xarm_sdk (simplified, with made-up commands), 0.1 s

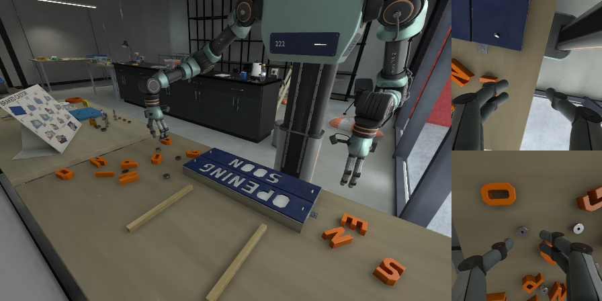R 370 -524 80, 0 6 -100, -2 100 6, 41, tips 0 -30 145, 12 28 147, -12 29 147. L 215 257 106, 0 0 -100, -99 -14 0, 60, tips 0 39 146, 12 -38 146, -12 -38 147. Base. Camera 902 255 479, -72 -52 -46, -59 80 3
right.set_servo_cartesian([369.7, -523.9, 80.4, 176.8, 0.0, -178.6])
right.set_gripper_position(279)
right.move_thumb(0.0, -30.0, 145.5)
right.move_index(11.5, 28.5, 146.8)
right.move_middle(-11.5, 28.6, 146.8)
left.set_servo_cartesian([215.4, 257.3, 105.8, 179.8, 0.0, -82.0])
left.set_gripper_position(403)
left.move_thumb(0.0, 39.2, 145.6)
left.move_index(11.5, -37.6, 146.5)
left.move_middle(-11.5, -37.7, 146.7)
base.move(0.0, 0.0, 0.0)

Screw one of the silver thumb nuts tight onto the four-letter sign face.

right.set_servo_cartesian([375.5, -533.3, 62.8, 177.4, 0.2, -171.3])
right.set_gripper_position(281)
right.move_thumb(0.0, -30.2, 145.5)
right.move_index(11.5, 28.5, 147.1)
right.move_middle(-11.5, 28.7, 147.1)
left.set_servo_cartesian([215.7, 257.4, 105.7, 179.8, 0.0, -82.0])
left.set_gripper_position(405)
left.move_thumb(0.0, 39.1, 145.9)
left.move_index(11.5, -38.1, 146.5)
left.move_middle(-11.5, -37.3, 146.8)
base.move(0.1, -0.1, 0.0)
